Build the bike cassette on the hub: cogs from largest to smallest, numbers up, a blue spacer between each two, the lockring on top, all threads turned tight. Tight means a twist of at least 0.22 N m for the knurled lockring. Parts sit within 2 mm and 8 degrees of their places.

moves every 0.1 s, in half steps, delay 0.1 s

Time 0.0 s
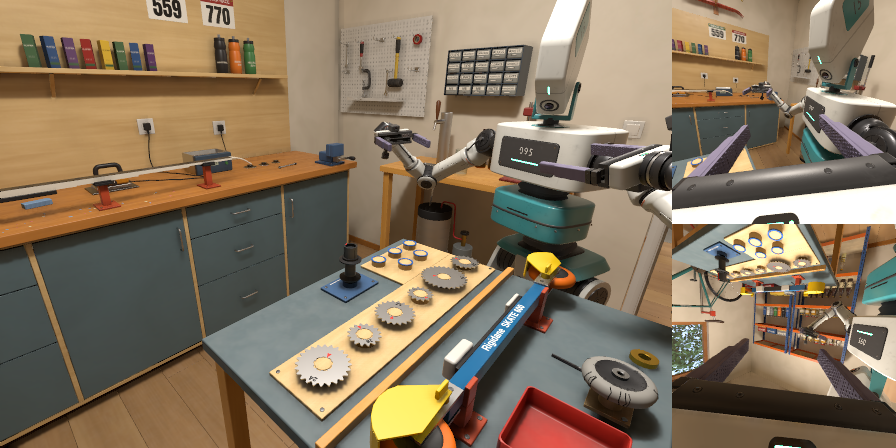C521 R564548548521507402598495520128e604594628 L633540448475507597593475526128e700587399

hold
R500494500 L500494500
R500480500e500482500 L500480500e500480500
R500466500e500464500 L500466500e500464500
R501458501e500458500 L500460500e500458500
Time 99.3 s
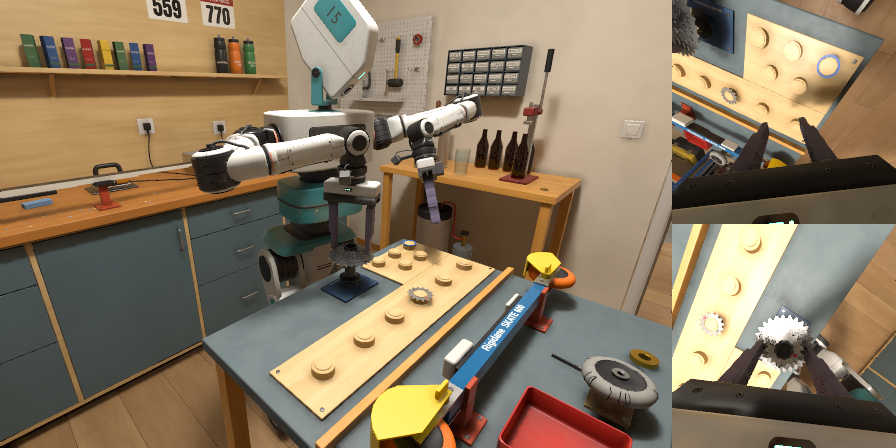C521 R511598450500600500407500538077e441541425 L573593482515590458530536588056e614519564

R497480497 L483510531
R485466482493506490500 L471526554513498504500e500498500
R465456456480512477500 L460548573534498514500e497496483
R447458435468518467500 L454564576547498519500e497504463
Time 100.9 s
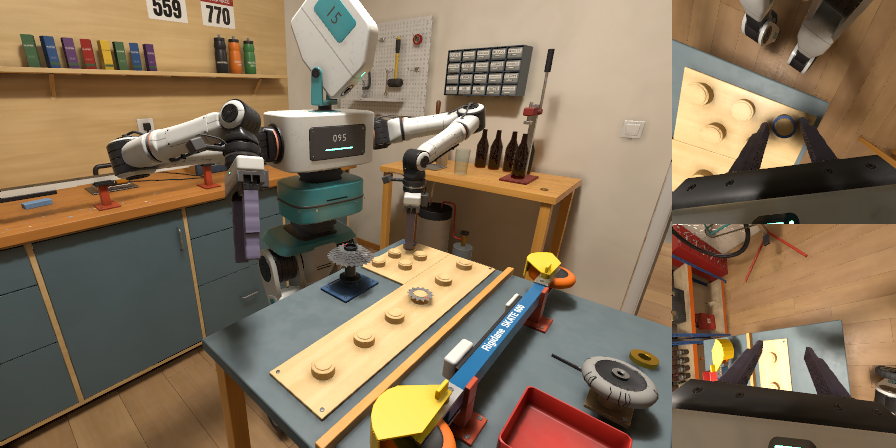C521 R458576388507587451458547578077e387539446 L560619505500600500526500597056e614526551

R456496450499510499500
R478498472499506499500
R492500489
hold
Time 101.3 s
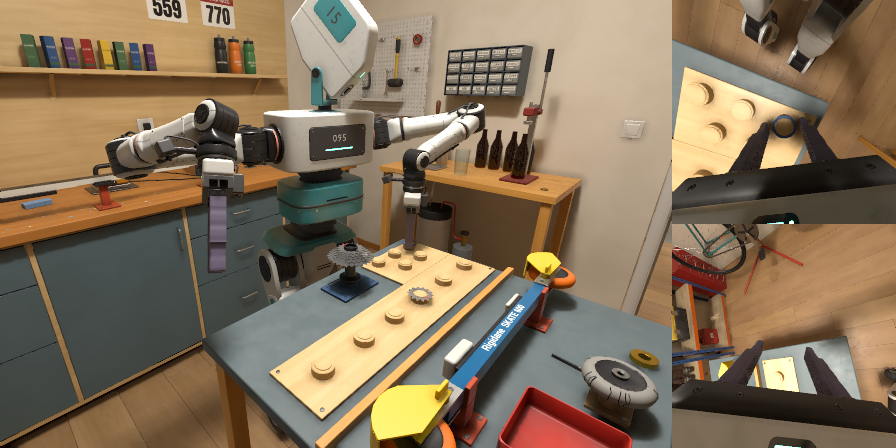C521 R450575378504587450465548580077e385540448 L560619505500600500526500597056e614526551

hold
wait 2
L500500500500500500460
L500500500500500500460
L500500500500500500460
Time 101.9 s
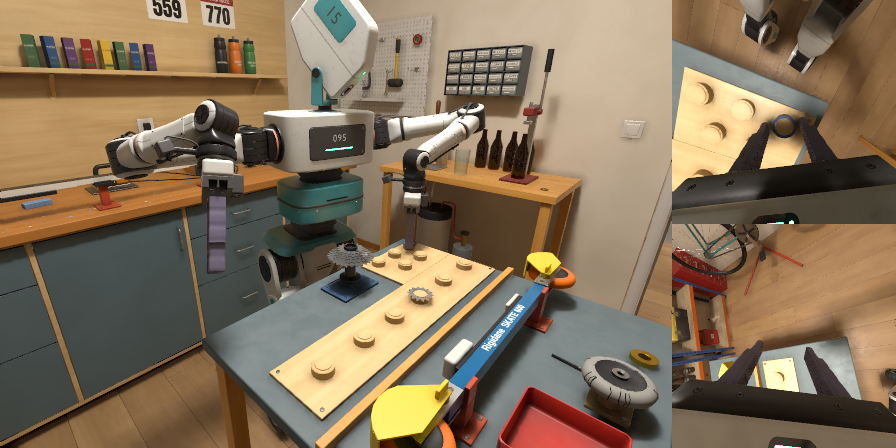C521 R450575379504587450464548580077e385540448 L560619505500600500526500597056e614526551

hold
L500500500500500500490
L500500500500500500490
L500498500500500500490
L500488500
L497476497
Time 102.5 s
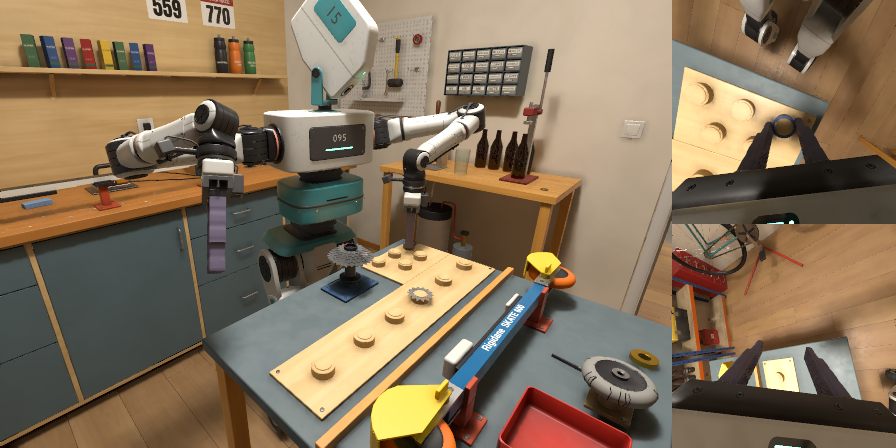C521 R450575379504587450464548580077e385540448 L560619505500600500526500597042e614526551

L479458479492500500500
L459442453480500497500
L440436433463500497500
L427438418449500500500e475464460
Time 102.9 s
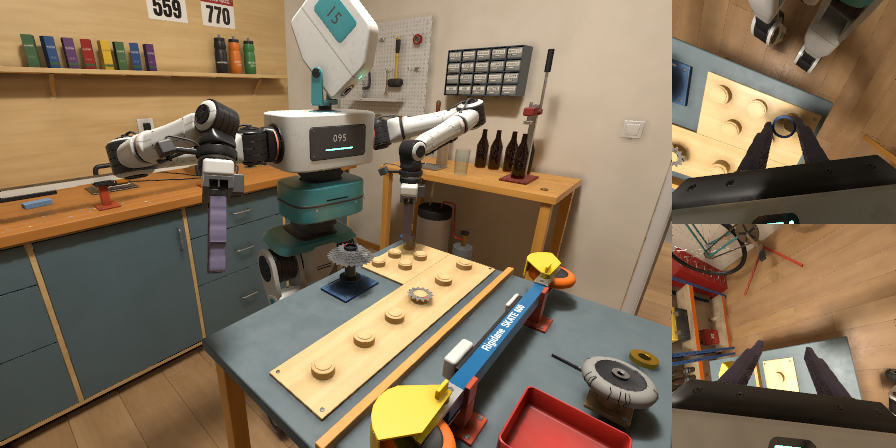C521 R450575379504587450464548580077e385540448 L556610500501600493525507596042e612522549

L420444410448500504500e472472449
L417450408458502508500e468484439
L417456408474502511500e462490433
L419462409487502513500e455492432
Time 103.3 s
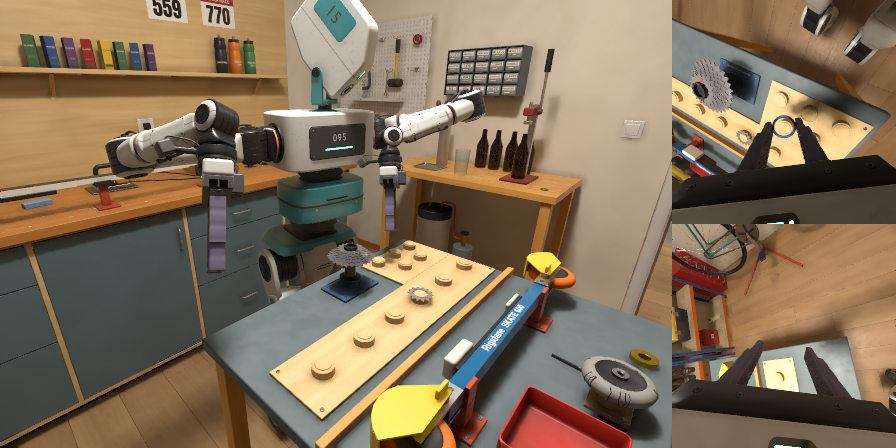C521 R450575379504587450464548580077e385539448 L539598481500591459525540588042e606516537

L420466410491504514500e452498435
L421472412491504514500e454504439
L428480419493502510500
L437486430496502507500
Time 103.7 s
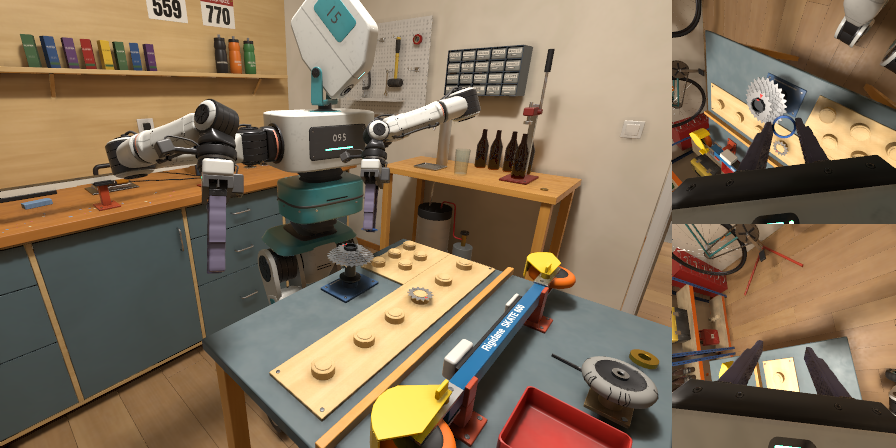C521 R450575379504587450464548580077e385539448 L521590462491587452523548584042e595514522

L456494450
L476498470
L490500487
hold
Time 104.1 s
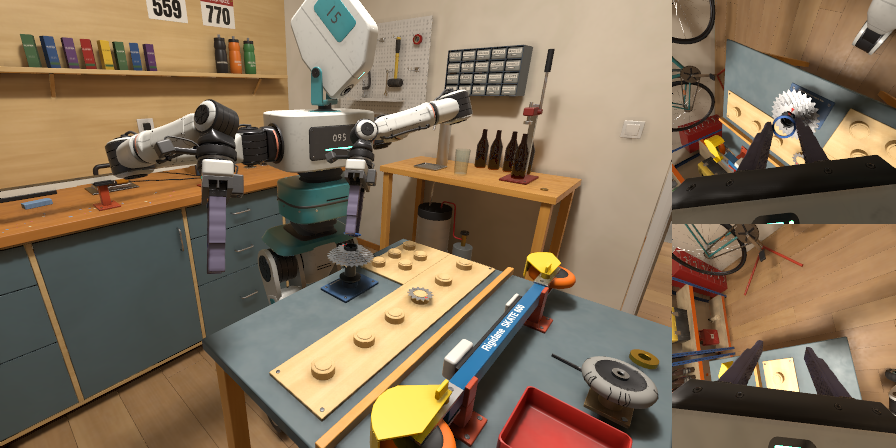C521 R450575379504587450464548580077e385539448 L511589450488586451522550584042e586516513

hold
hold
hold
L501504499507500499500
L501508499514500497500
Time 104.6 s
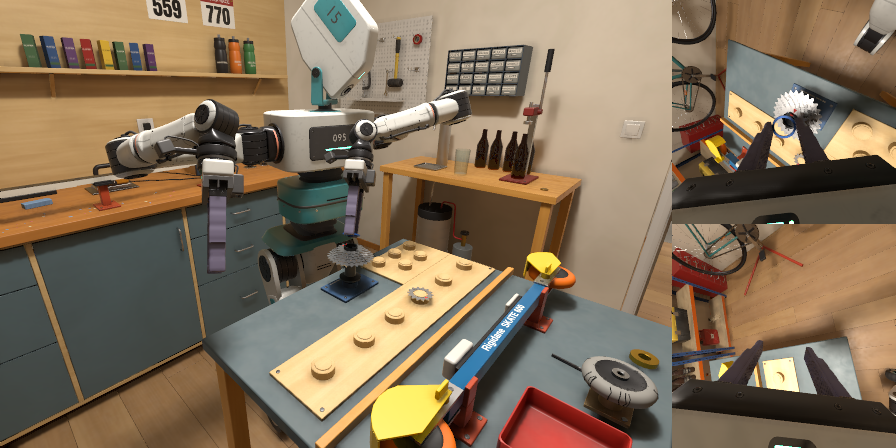C521 R450575379504587450464548580077e385539448 L510589450488586451522551583042e586516513

L499514499523500494500
L499518499528500492500
L500518500530500493500
L500518500528500495500
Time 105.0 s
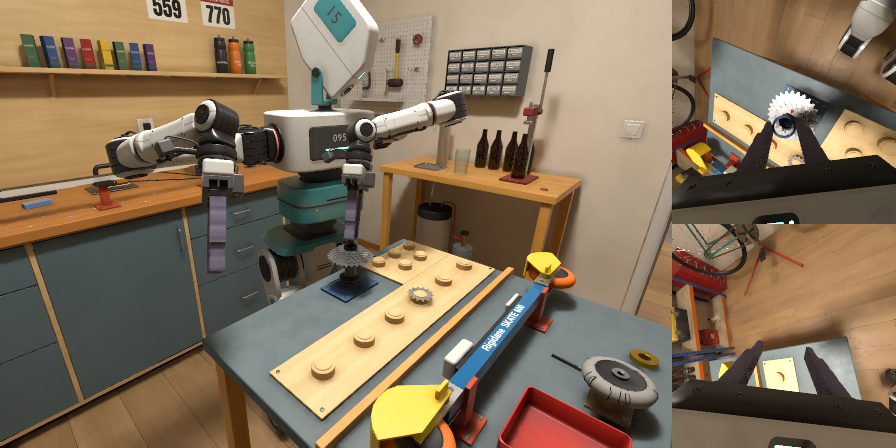C521 R450575379504587450464548580077e385539448 L510591450491593465524536590042e581517509

L500514500523500494500
L500510500516500496500
L499508501507500499500
L500508500503500500500
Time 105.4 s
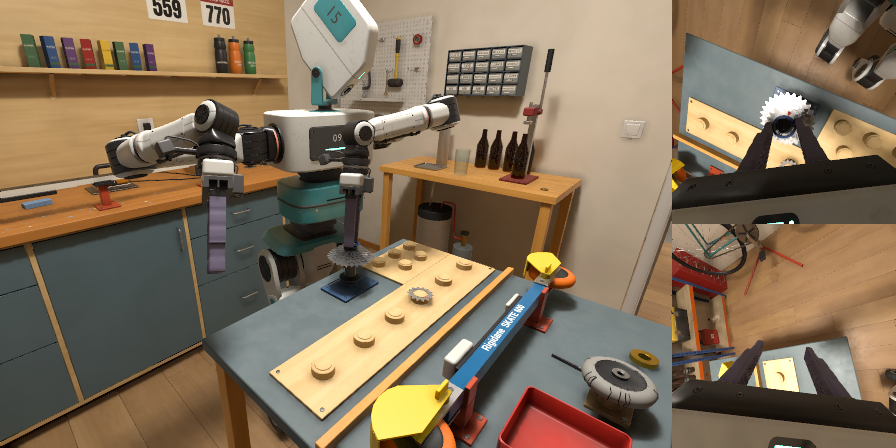C521 R450575379504587450464548580077e385539448 L510595450495598482525518595042e575519504

L500504497503500500500
L499502496504500499500
L499500496509500497500
L500500497511500497500
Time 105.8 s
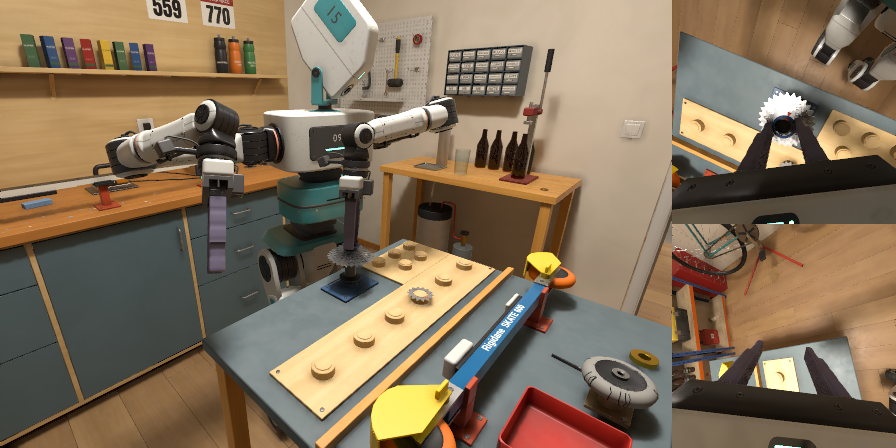C521 R450575379504587450464548580077e385539448 L510596449495599485525516596042e574520503

L500500497511500497500
L500500497510500496500
L500500497510500496500
L499502499509500497500
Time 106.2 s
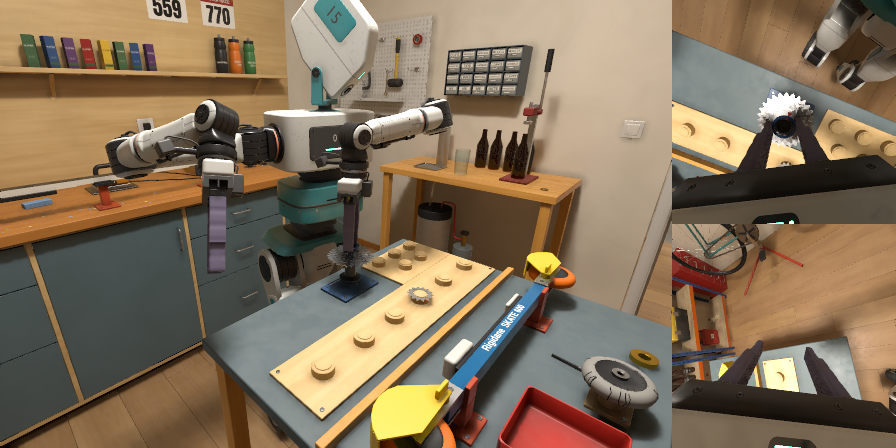C521 R450575379504587450464548580077e385539448 L510596449498600495525506597042e569522501

L500504500506500500500
L500504500503500500500
L500504500
L500506500
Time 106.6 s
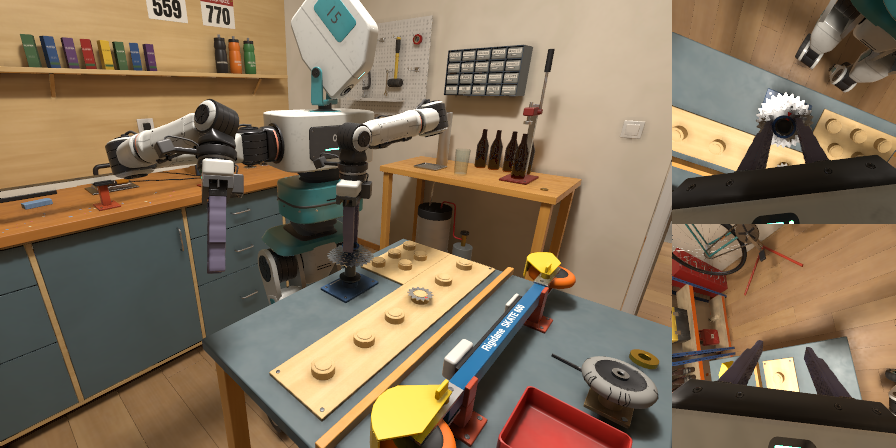C521 R450575379504587450464548580077e385539448 L510596449499600500525500597042e566523500

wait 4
L501502499
hold
L500502500
hold
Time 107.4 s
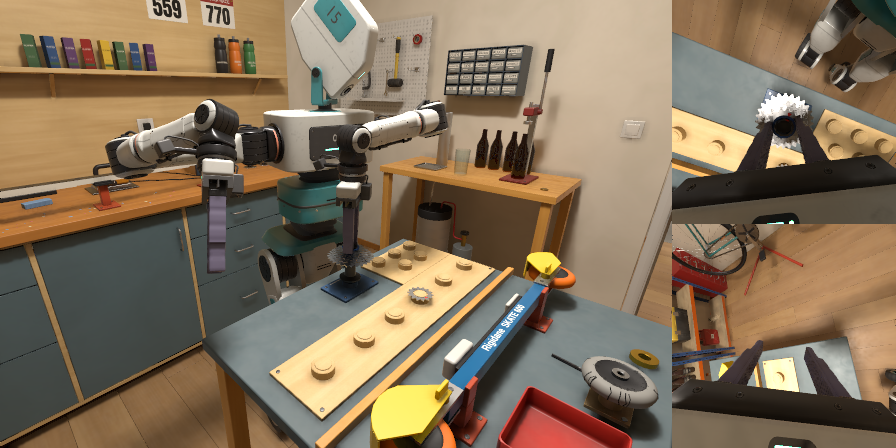C521 R450575379504587450464548580077e385539448 L510597449499600500525500597042e567523499

hold
L500500500500500500530
hold
hold
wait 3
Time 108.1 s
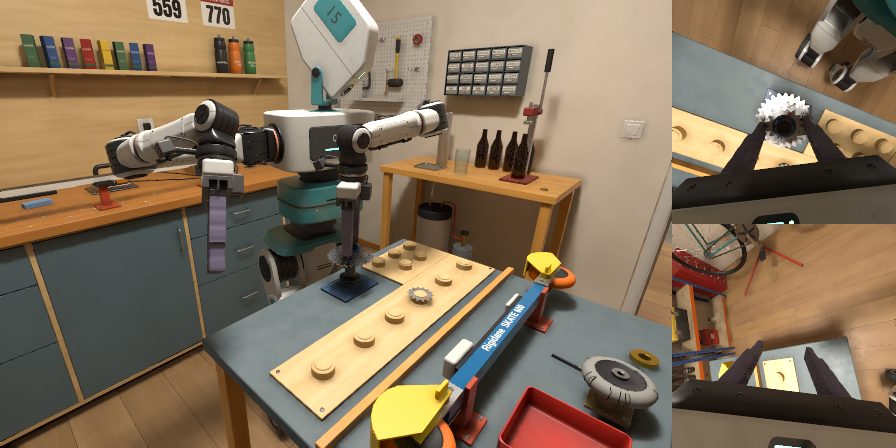C521 R450575379504587450464548580077e385539448 L510597449499600500525500597072e566523499

L501494499500498500500
L501482499500496500500
L510472496493484501500
L526466489484464504500
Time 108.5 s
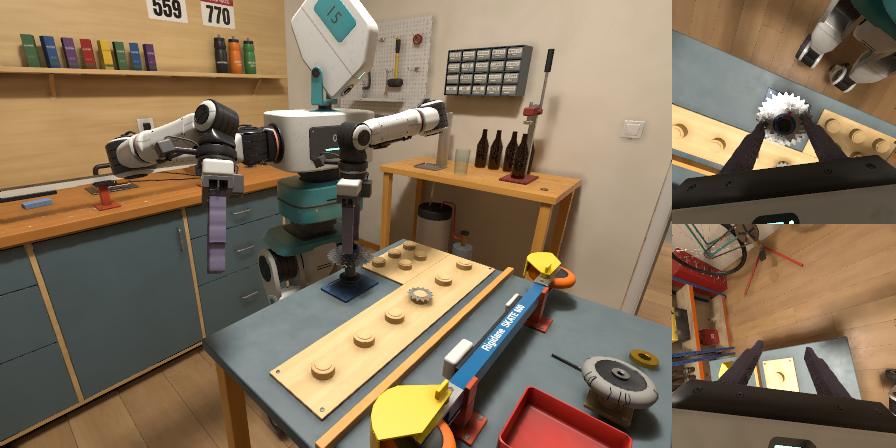C521 R450575379504587450464548580077e385539448 L510594449499600499522501597072e566522500

L538470482474450508500e554464537
L544482479467444513500
L544492479465444515500
L543498480466442520500
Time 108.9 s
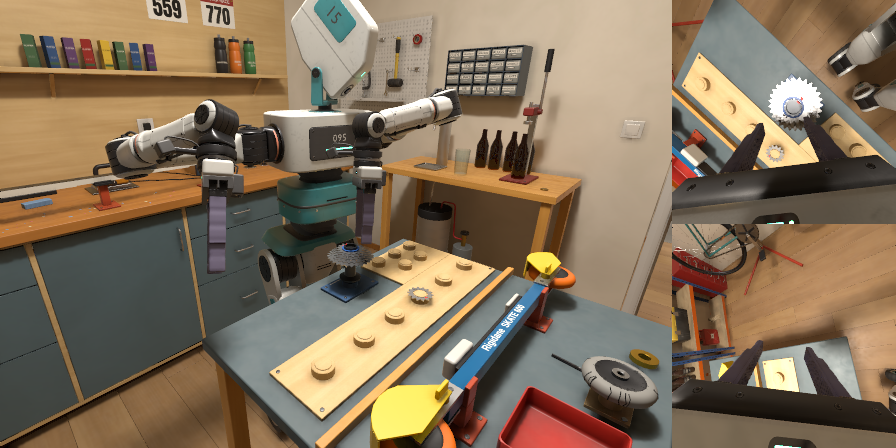C521 R450575379504587450464548580077e385540448 L519589445496597477484522596072e577515507

L541502482467442524500
L541506482472442525500
L541508482479440527500
L540512480487438530500
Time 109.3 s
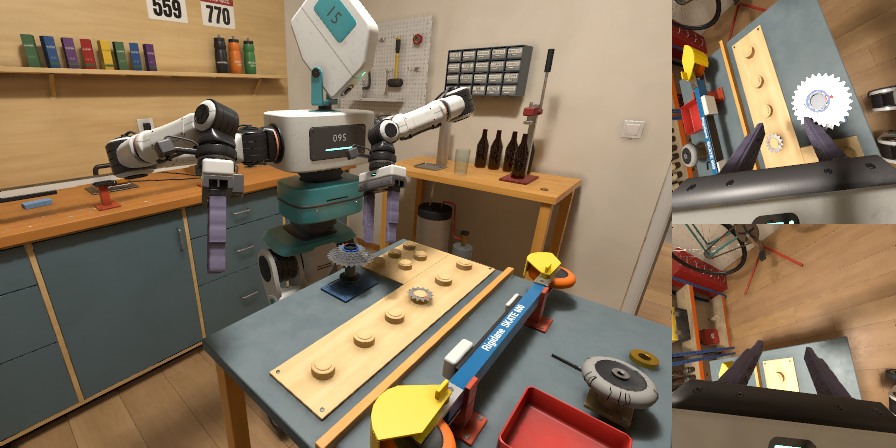C521 R450575379504587450464548580077e385540448 L528590441495588453441535573072e589514516

L540516480494436531500
L540518483498436533500
L540518483500438531500
L538520485503438531500e510520501
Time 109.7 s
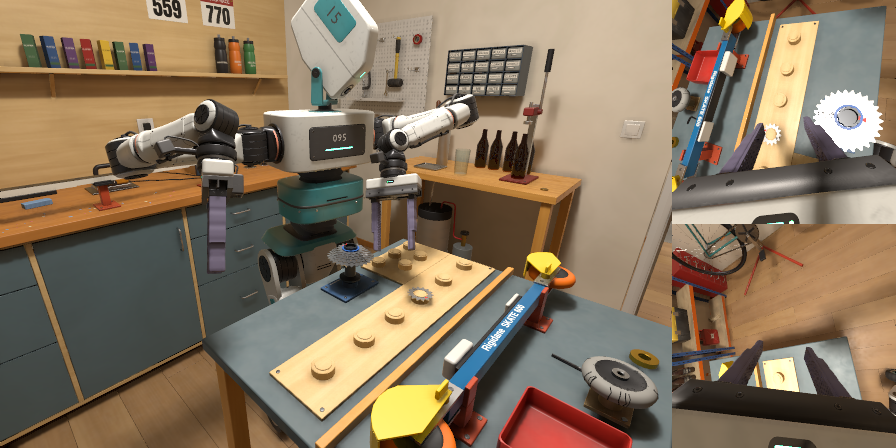C521 R450575379504587450464548580077e385540448 L537593437498585448408519535072e594519519

L535524485508438531500e504520496
L534528486515440530500e496522487
L530530487524440527500
L528530489531442523500
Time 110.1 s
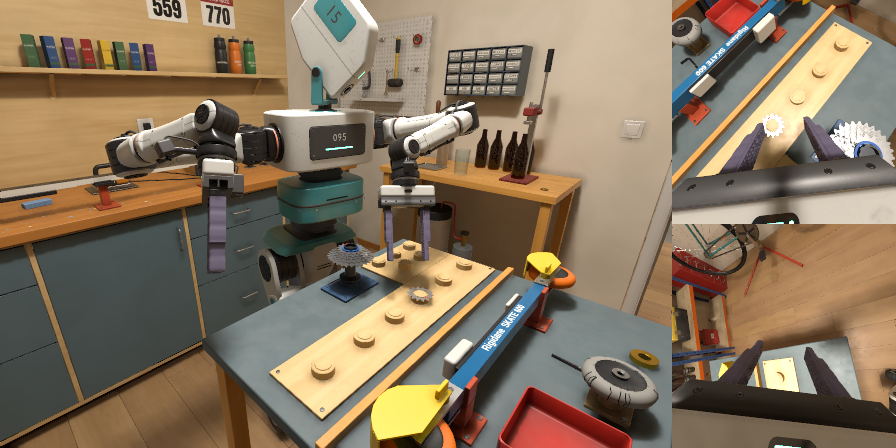C521 R450575379504587450464548580077e385539448 L545599434501590456401496490072e595524518

L526536489535444519500
L524538490538444516500
L518542493535446513500
L516548493534446509500
